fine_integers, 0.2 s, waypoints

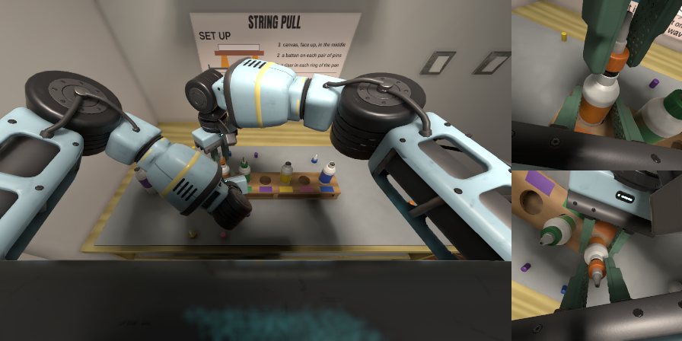R 489 106 1025, -2 1 -100, -74 67 2, 23. L 487 106 953, 86 25 -45, 27 -96 -1, 37. Base. Head 0 50. Camera 128 0 1407, 64 0 -77, 0 -100 0
48935,10587,102501,12658,-28630,-278,2324,48749,10607,95259,-25327,-3449,-15477,3717,0,0,0,9,8790

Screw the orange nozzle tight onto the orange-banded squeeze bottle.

48935,10587,101701,12666,-28642,-266,1863,48675,10682,95327,-25340,-3458,-15333,3239,63,-39,-1,0,8788
